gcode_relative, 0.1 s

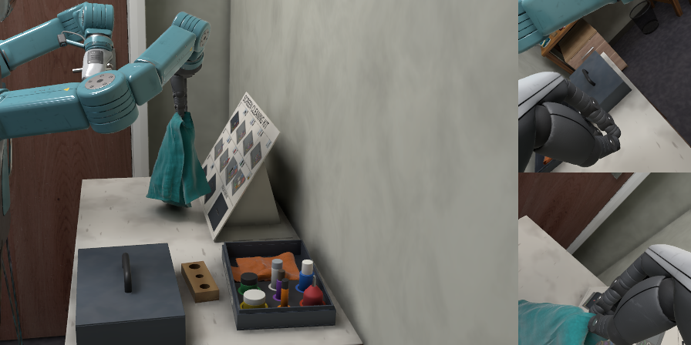R 547 -139 263, 0 -1 -100, 17 98 -1, 0, tips 14 38 124, 18 50 125, 5 48 124. L 355 -105 265, 0 0 -100, 18 98 0, 0, tips 16 -46 123, 22 -56 126, 3 -48 124. Base. Camera 149 -1684 665, 34 88 -33, 94 -35 3

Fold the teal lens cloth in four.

T1 G91 G1 X0.1 Y-0.1 Z0.5
